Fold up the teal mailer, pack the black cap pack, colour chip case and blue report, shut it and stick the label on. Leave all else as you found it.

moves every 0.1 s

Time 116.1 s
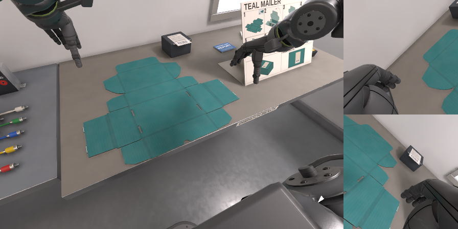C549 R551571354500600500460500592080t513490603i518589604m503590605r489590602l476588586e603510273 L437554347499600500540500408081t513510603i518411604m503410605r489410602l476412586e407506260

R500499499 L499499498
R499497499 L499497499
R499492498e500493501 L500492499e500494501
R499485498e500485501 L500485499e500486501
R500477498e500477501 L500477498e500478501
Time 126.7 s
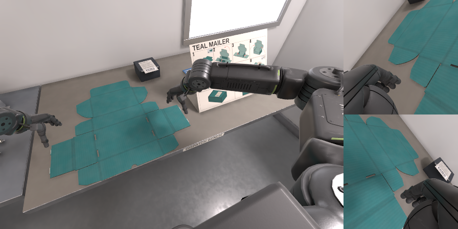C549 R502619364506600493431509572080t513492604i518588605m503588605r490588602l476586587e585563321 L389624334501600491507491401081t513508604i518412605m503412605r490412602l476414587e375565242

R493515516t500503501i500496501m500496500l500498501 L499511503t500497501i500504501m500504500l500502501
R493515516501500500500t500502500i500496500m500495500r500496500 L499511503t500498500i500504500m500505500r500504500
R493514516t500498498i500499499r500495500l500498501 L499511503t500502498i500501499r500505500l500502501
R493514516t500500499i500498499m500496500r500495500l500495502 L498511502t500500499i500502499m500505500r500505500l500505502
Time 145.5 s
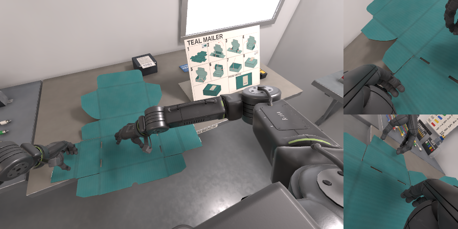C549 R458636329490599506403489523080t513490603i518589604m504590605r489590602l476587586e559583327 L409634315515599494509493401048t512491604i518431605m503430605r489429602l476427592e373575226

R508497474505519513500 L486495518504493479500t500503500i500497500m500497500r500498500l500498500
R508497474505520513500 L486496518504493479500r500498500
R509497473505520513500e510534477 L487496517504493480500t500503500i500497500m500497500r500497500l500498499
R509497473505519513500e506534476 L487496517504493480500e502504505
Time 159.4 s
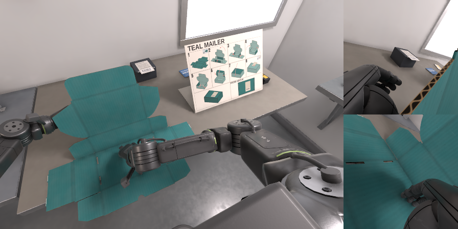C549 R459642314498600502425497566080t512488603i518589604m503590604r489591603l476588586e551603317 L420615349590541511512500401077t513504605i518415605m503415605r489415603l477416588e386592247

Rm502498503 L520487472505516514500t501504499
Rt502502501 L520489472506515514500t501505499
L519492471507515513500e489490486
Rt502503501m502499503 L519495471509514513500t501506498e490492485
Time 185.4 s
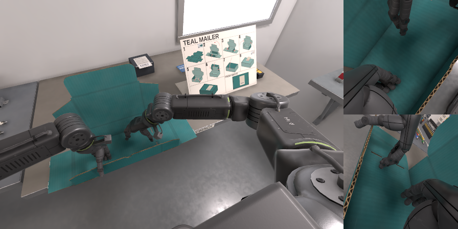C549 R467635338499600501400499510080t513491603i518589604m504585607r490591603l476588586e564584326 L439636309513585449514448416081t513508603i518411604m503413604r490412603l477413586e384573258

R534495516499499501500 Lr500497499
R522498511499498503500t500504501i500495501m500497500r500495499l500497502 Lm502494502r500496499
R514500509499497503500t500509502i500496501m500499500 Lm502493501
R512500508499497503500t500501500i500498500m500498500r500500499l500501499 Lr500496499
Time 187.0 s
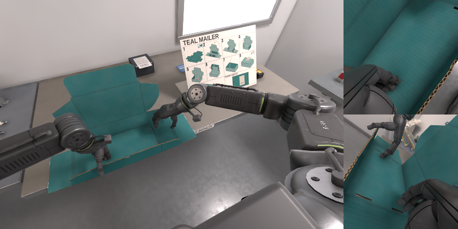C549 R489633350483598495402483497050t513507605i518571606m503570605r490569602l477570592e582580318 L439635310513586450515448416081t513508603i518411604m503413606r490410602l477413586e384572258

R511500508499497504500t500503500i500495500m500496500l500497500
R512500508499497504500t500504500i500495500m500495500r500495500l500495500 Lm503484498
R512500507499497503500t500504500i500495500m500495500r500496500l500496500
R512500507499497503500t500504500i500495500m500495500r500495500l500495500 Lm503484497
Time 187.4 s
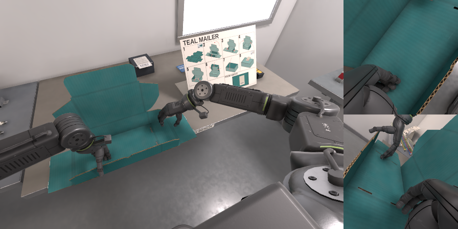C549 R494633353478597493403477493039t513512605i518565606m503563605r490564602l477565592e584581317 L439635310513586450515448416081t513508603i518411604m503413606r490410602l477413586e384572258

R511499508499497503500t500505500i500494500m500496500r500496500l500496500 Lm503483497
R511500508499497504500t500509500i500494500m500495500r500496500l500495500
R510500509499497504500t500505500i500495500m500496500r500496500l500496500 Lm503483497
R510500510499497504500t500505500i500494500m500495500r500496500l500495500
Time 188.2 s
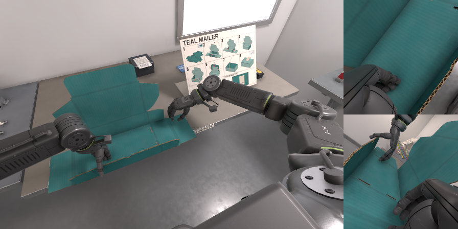C549 R501633359470595489406469488016t513524605i518552606m503553605r490554602l476555592e583584317 L439635310513585450515448416081t513508603i518411604m503412605r490410602l477413586e384573258

R489500534497502503500t500503499i500498499m500499499r500496500e470504516 Lm503482496
R479499543496504502500t501511497i500493498m500497499 Lm503481496
R471500548495506500500t500502500i500499500m500499500
R472499542496506499500
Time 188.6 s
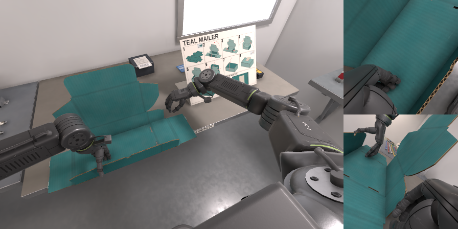C549 R496633373466593484407465492002t513532603i518546604m504549605r490550602l476552592e569585323 L439635310513585450515448416081t513508603i518411604m503412605r490410602l477413586e384573258

R481500526t499497501
R491500511
hold
hold
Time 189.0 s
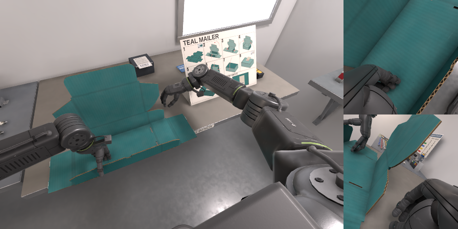C549 R492632380466593484406465496006t513530604i518549605m503549605r490550602l476552592e560585327 L439635309513585450515448416081t513508603i518411604m503412605r490410602l477413586e384573258

hold
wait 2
R498501500 Lm503481496
hold
hold
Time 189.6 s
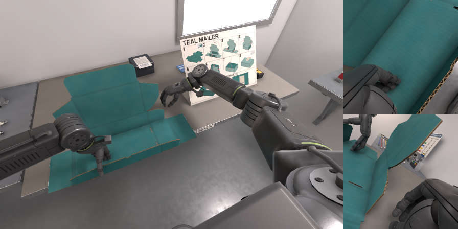C549 R491633380467593484406466496006t513530604i518549605m503549605r490550602l476552592e560585327 L439635309513585450515448416081t513508603i518411604m503412605r490410602l477413586e384573258

R498500500
hold
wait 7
R485508491500499500500
R474516480500498500500
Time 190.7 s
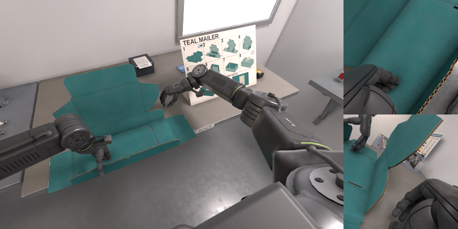C549 R491633380467593484406466496006t513530604i518549605m503549605r490550602l476552592e559586327 L439635309513585450515448416081t513508603i518411604m503412605r490410602l477413586e384573258

R477519470501495499500
R491516465503492498500e516506492
R503509461505495497500e534500489
R506503457506500497500e544495486
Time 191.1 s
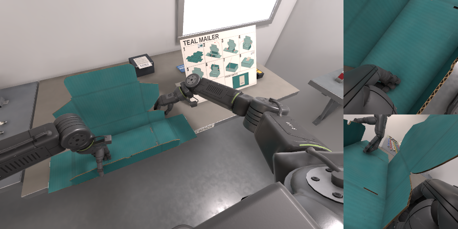C549 R485639368470594485406468489006t513530604i518549605m503549605r490550602l476552592e564588324 L439635309513585450515448416081t513508603i518411604m504412605r490410602l477413586e384573258

R501499455507504496500
R493498454507504496500
R481498458508503496500i500501500
R472498462509501495500
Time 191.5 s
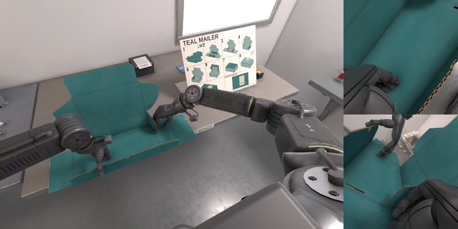C549 R484639353474596495404474491006t513530604i518549605m503548605r490550602l476552592e576586320 L439636309513585450515448416081t513508603i518411604m503412605r490410602l477413586e384573258

R464499469511500494500m500501500
R461501475512498493500
R463502486512498494500
R468502495510498495500e472499512
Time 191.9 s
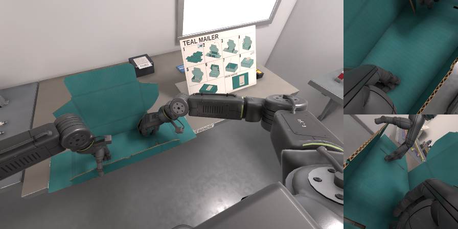C549 R472639345482598508402483487007t513530604i518550605m503549605r490549602l476552592e570584324 L439636310513585450515448416081t513508603i518411604m503412605r490410602l477413586e384573258

R477501502507499496500e478498509
R486500503
R497494501
R508487500498500501500
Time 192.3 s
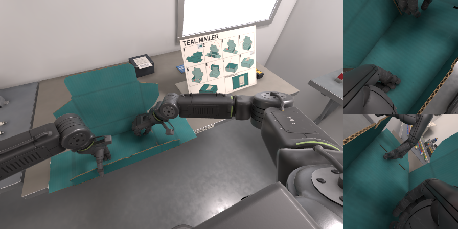C549 R466639345485598514402487485007t513530604i518550605m503549605r490550602l477551592e565584326 L439636310513585450515448416081t513508603i518411604m504412605r490410602l477413586e384573258

R518477499495501503500
R524470500492501505500 Lm503482497
R525463504491501505500
R525461505492501504500
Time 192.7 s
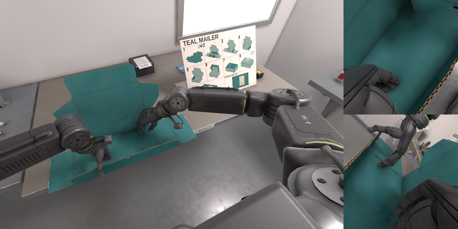C549 R473630345481598507403482487007t513530604i518550605m503549605r490550602l477552592e573580324 L439636310513585450515448416081t513508603i518411604m504412605r490410602l477413586e384573258

R526469491496503501500
R529481472500505497500
R531490458504506494500
R532493453505506493500
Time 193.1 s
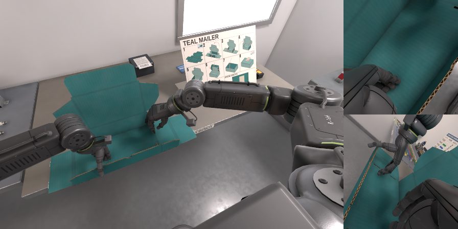C549 R483621338482598507402483493007t513530604i518550605m503549605r490550602l477552592e584574320 L439636310513585450515448416081t513508603i518411604m504412605r490410602l477413586e384573258

R532494453505506493500
R531496454505506493500
R529505460505505493500
R525516468504505494500
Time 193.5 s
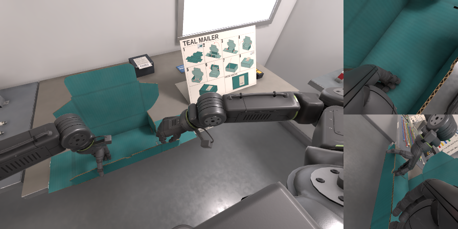C549 R493619324490598514401490498007t513530604i518550605m503549605r490550602l477552592e595570312 L439636310513585450515448416081t513508603i518411604m504412605r490410602l477413586e384573258

R519529478
R513537486501501497500 Lm502482497
R509543494
R506544498500500499500e498512498
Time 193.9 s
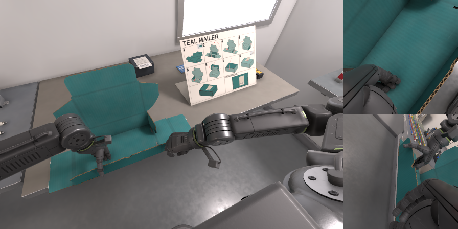C549 R500631317495598518400495501007t513530604i518550605m503549605r490550602l477552592e598573308 L439636310513585450515448416081t513508603i518411604m503412605r490410602l477413586e384573258

R503532500
hold
hold
Lm503482497
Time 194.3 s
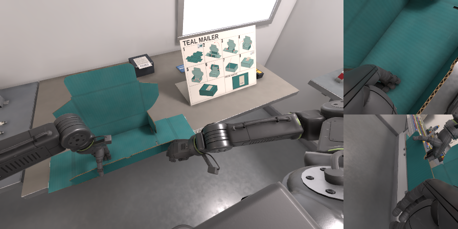C549 R501639317495598518400495502007t513530604i518550605m503549605r490550602l477552592e597575308 L439636310513585450515448416081t513508603i518411604m503412605r490410602l477413586e384573258

hold
hold
hold
R499500501
hold
hold
R499500501
hold
hold
hold
hold
hold
hold
Lt498499500
hold
hold
hold
hold
hold
Lt499499500
hold
hold
hold
hold
Lm503483497
hold
hold
Lt500499500
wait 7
Lm503483498
hold
R499500501
R500501512499499500500 Lt499499500
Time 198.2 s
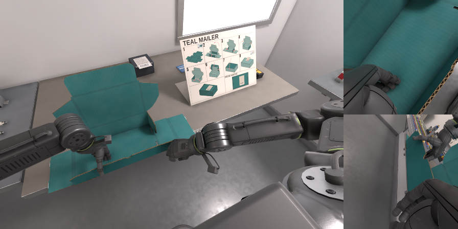C549 R501639317495598518400495502007t513530604i518550605m503549605r490550602l477552592e597574308 L439636310513585450515448416081t513507603i518411604m503412605r490410602l477413586e384573258

R501503526498498500500
R497502538496496500500
R491500542494494500500
R482498541492492499500 Lm503482497
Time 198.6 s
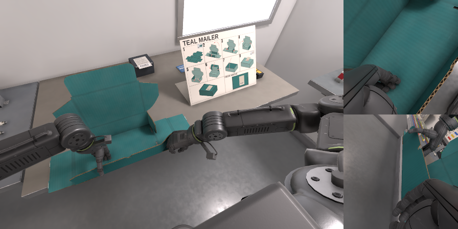C549 R501639327494599513400495497007t513530604i518550605m503549605r490550602l477551592e595573311 L439636310513586450515448416081t513507603i518411604m503412605r490410602l477413586e384573258

R474497537492492499500
R466497528492492499500
R461498519492492500500 Lm503481496
R459499506491493499500
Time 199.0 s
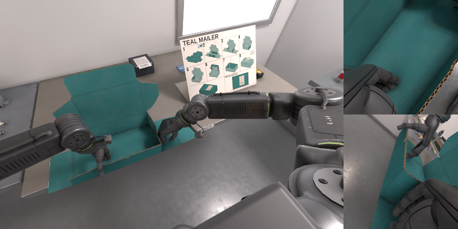C549 R491639338495600503401495488007t513530604i518550605m504549605r490550602l477552592e583575320 L439636310513585450515448416081t513507602i518411604m503412605r490410602l477413586e384573258

R459500495490493499500 Lt498500501
R462501485488494498500
R467501478487494498500e467508512
R475501478488496497500 Lm503480496
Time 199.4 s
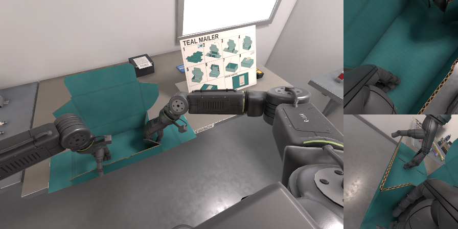C549 R479639335496599490402494482007t513530604i517549605m503549605r490550602l477552592e570579325 L439636310513585450515448416081t513510603i518411604m503412605r490410602l477413586e384573258

R484500481491497498500
R492500487495498498500
R497499494
R502493503501500500500 Lt500497500m503480495
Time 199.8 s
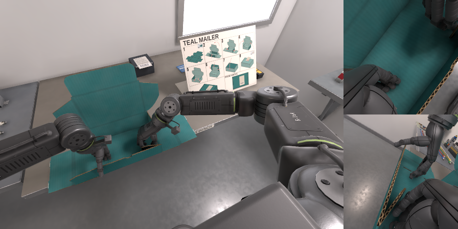C549 R474639328500598480403495478007t513530604i517549605m503549605r490550602l477552592e566580327 L439635310513585450515448416081t512509603i518411604m503412605r490410602l477413586e384573258

R508485513505502502500
R514476519509504502500
R519471521511505502500i500499500 Lt499498501
R522467519511505502500
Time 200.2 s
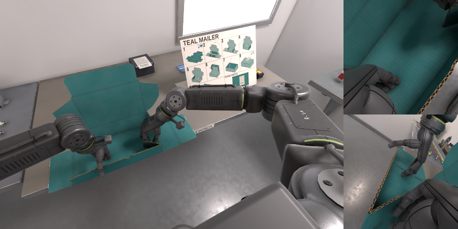C549 R477633333497599487402495481007t513530604i517549605m503549605r490550602l477552592e572576326 L439636309513585450515448416081t514508603i518411604m504412605r490410602l477413586e384573258

R525466516511504502500
R519474511 Lt499496501
R511486505504501500500i500501500
Lm503481496
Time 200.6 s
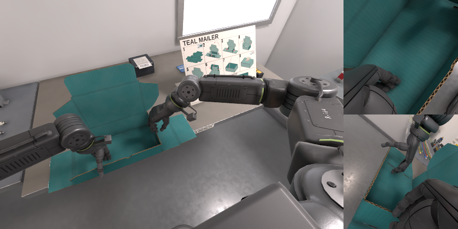C549 R485622338495600499401495484006t513530604i517549605m503549605r490550602l477552592e580571324 L439636310513585450515448416081t513509603i518411604m503411604r490410602l477413586e384573258

R499500501500500500500 Lt499497500
Lm503482497
hold
hold
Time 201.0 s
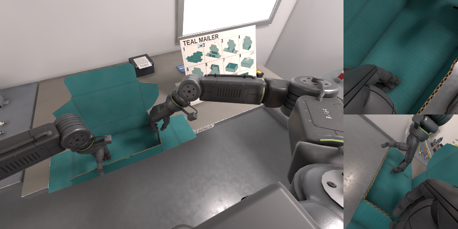C549 R485622339495600499401494484007t513530604i517549605m503549605r490550602l477552592e580570324 L439636310513585450515448416081t513507603i518411604m504412605r490410602l477413586e384573258

hold
hold
Lt498498501
Lm502482497
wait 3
R521497508
R541494515t500498500i500502500m500502500r500502500l500502500
R555494519500501502500
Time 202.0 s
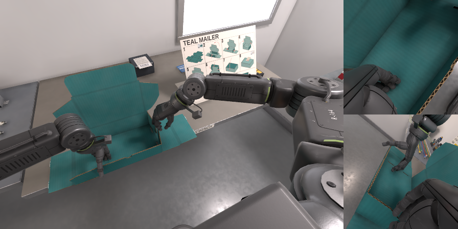C549 R491621341495600499401495484007t513529604i517550605m503550605r490550602l477552592e585569321 L439636310513585450515448416081t513509603i518411604m504412605r490410602l477413586e384573258

R553497517500501505500t500497500i500503500m500503500r500503500l500503500 Lt499497500
R543502513499502507500t500496500i500503500m500504500r500504500l500503500
R532506509499502508500m500503500r500503500
R523508505499503509500t500495500i500505500m500505500r500505500l500505500 Lt500498501m503482497
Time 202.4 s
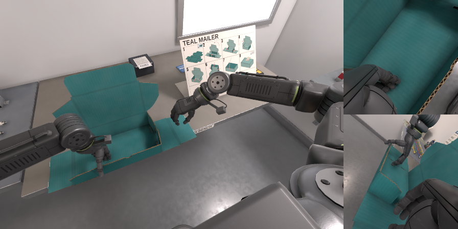C549 R506621345488599499402488486014t512526604i517553605m503553605r490553602l477555592e595567312 L439636310513585450515448416081t512507603i518411604m503412605r490410602l477413586e384573258

R518509503499503509500t500497500i500503500m500502500r500502500l500503500
R516509502498502509500t500494500i500506500m500505500r500506500l500506500 Lt500498501
R514510502498502509500t500498500i500502500m500502500r500502500l500502500
R512510501499502509500t500494500i500506500m500506500r500506500l500506500
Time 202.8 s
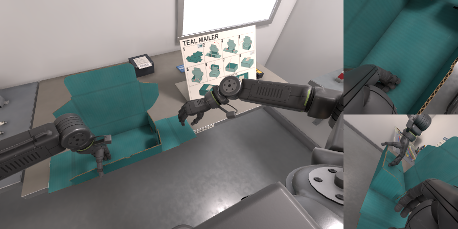C549 R512624346477597498403477489024t512521604i518558605m503558605r490558602l477560592e600567307 L439636310513585450515448416081t513509603i518411604m503412605r490410602l477413586e384573258

R512511502499503509500t500498500i500502500m500502500r500502500l500502500
R511511501499502509500t500493500i500507500m500507500r500507500l500506500
R511513501499502509500t500498500i500502500m500502500r500502500l500501500
R511516502499503509500t500493500i500507500m500507500r500507500l500506500
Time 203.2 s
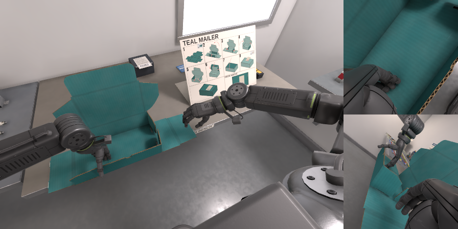C549 R517628347465593498407465492035t512516604i518564605m503564605r490564602l477566592e602568304 L439636310513585450515448416081t513509603i518411604m503412605r490410602l477413586e384573258

R510520503499503509500t500498500i500501500m500502500r500501500l500502500
R505527503499502508500t500494500i500506500m500506500r500506500l500506500e496510502
R500532503500501506500e492518504
R493532502m500503500e489521506 Lm503483497
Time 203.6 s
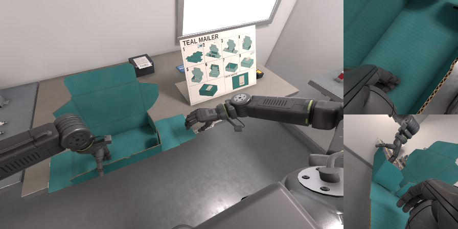C549 R519636348455589498411455495045t512511604i518569605m503569605r490569602l477571592e601571304 L439635310513585450515448416081t513508603i518411604m503412605r490410602l477413586e384573258

R488528500i500501500r500501500e490523503
R485512498e494515501
R486496496e499507498
R489481496e504497496
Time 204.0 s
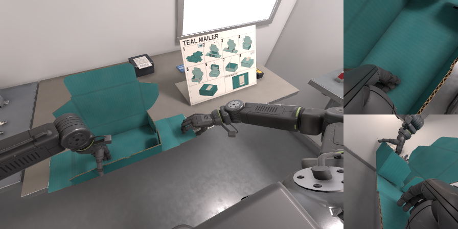C549 R516642347454589498411454495048t512509604i518570605m503570605r490570602l477572592e599577305 L439635310513585450515448416081t513509603i518411604m503412605r490410602l477413586e384573258

R491472497t501500500
R489464496
R486459495
R481455493499500500500 Lm504483497
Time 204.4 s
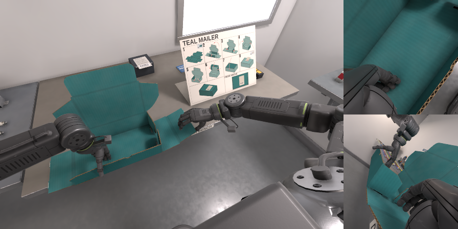C549 R513633346455589498411455495049t512507604i518570605m503570605r490570602l477572592e601573304 L439636310513585450515448416081t513508603i518411604m503412605r490410602l477413586e384573258

R476453490t501502500
R470455488t501503500
R465458486
R459463484
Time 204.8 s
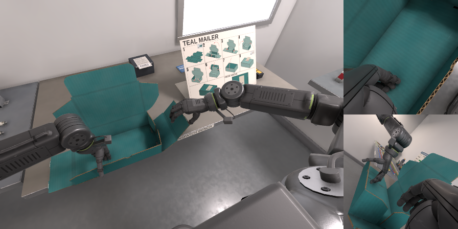C549 R505617343455589498411455496049t512508604i518570605m503570605r490570602l477572592e601569305 L439636310513585450515448416081t513508603i518411604m503412605r490410602l477413586e384573258

R461467485t501500501i500502500m500503500r500502500l500502500
R482471498500499502500
R509476514i500503500r500503500l500502500
R533490524500498503500t500498500i500504500m500503500r500504500l500503499
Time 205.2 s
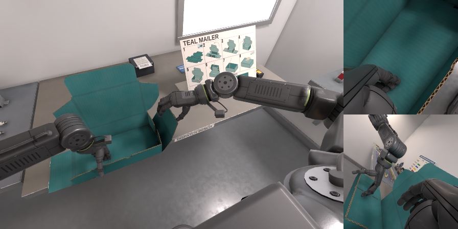C549 R495605339454589498411454495053t513506605i518571605m503572605r490572602l477574592e599568308 L439636310513585450515448416081t513509603i518411604m504412605r490410602l477413586e384573258

R544504524t500496500i500504500m500504500r500504500l500504499 Lt499497500
R547515522500498503500t500494500i500505500m500505500r500505500l500505498
R546520520i500503500m500503500r500503500l500503499 Lm503483498
R543524518499499502500t500495499i500505500m500505500r500505500l500503499
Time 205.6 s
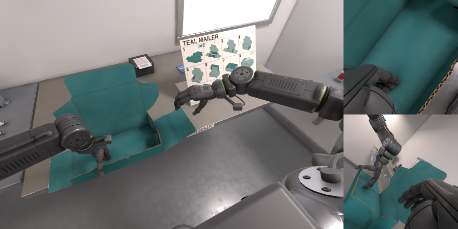C549 R512607348451587497413451493063t513501605i518577606m503577605r490577602l477578591e603566303 L439636310513585450515448416081t513507603i518411604m504412605r490410602l477413586e384573258

R539527516t500496499i500504500m500504500r500504500l500504498
R534531514500500501500t500494500i500506500m500506500r500506500l500505498e501503498
R529534512t500497500i500503500m500503500r500503500l500503499e498505502
R525536510500500500500t500495500i500505500m500506500r500506500l500505497 Lm503482497
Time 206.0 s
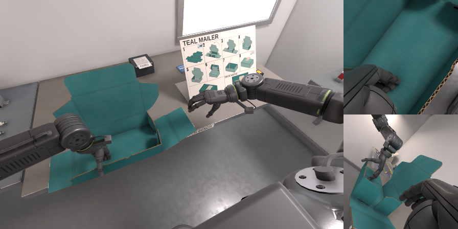C549 R524617353449586496414449493075t513495605i518583606m503583605r490583602l477582589e604567302 L439635310513586450515448416081t513507603i518411604m504412605r490410602l477413586e384573258

R522538508500500500500m500504500r500504500
R520540507t500494499i500505499m500506500r500506500l500505497 Lm502482496
R516543506500500500500t500498500i500501500m500502500r500502500l499502499 Lm502481496
R506544503t500497499i500502499m500503500r500503500l499502499e489530502
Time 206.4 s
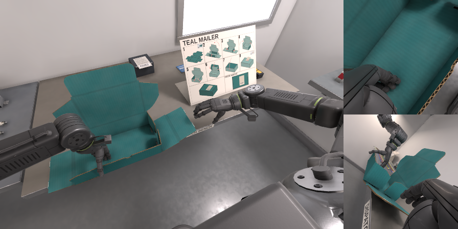C549 R531629356448586496415448493080t513491604i518588605m503588605r489588602l477587586e602572303 L439635310513586450515448416081t513507603i518411604m503412605r490410602l477413586e384573258

R495542499e488533500 Lm503481496
R492529497e492525497
hold
hold
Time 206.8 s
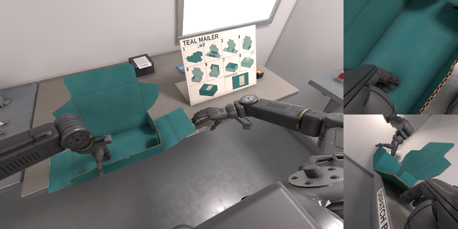C549 R531642355448586496415448493080t513489603i518585605m503590605r489590602l476588586e599581303 L439635310513585450515448416081t513507603i518411604m503412605r490410602l477413586e384573258

Lm503480496
R498500500
hold
Lm503480495
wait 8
R497500499
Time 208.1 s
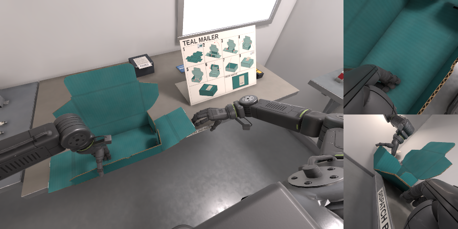C549 R531642355449586496415448493080t513489603i518585605m503590605r489590602l476588586e599581303 L439635310513585450515448416081t513507603i518411604m503411605r490410602l477413586e384573258

R488496496
R479490492500499500500e502501497
R474478492500498500500e502500497 Lm504480496
R474467493500496499500t500501500i500503499m501500500r500499500e502496500
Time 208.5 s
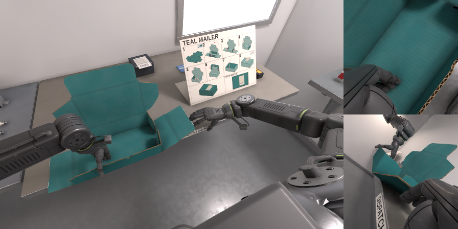C549 R526639353449586495415448492080t513489603i518585605m503589605r489590602l476588586e599581302 L439635310513585450515448416081t513507603i518411604m503411605r490410602l477413586e384573258

R473461495500494499500
R470461495500492499500t500503501i500501500m500497500r500497500l500498501
R465465494500491499500r500497500
R460470493500491499500t500505501i500498500
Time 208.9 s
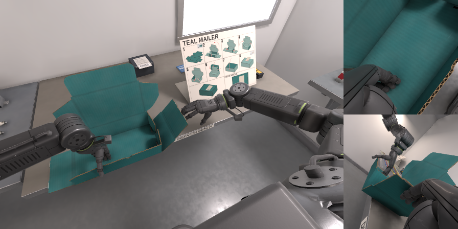C549 R517627351450586492415450486080t513491604i518586605m504587606r489588602l476587586e598579305 L439636310513585450515448416081t513507603i518411604m503411605r490410602l477413586e384573258

R457475491500491499500t500506501i500499500m500501500r500497500l501498502
R455480490500491499500t500513502i500496501m500499500r500495500l501496502
R455486489501492498500t500524501i500490502m500494500
R456491489501494497500t500526500i500487502m500493500r500497500e477506518
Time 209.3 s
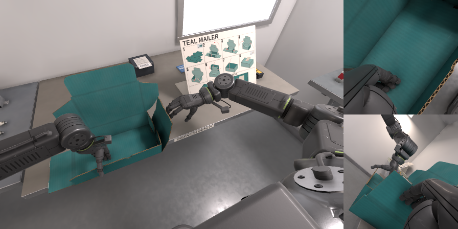C549 R501618348453587486416452475065t513504606i518582606m503584606r490583602l477583588e591582311 L439636310513585450515448416081t513507603i518411604m503411605r490410602l477413586e384573258

R459496488501496496500t501530496i499484502m500491500l500499501
R462499487501497496500t500484498i500505498m500501499 Lm503481496
R464504486501498496500i500509498
R466507487502499495500t499483500i501502497m500495499r500490500l500493503
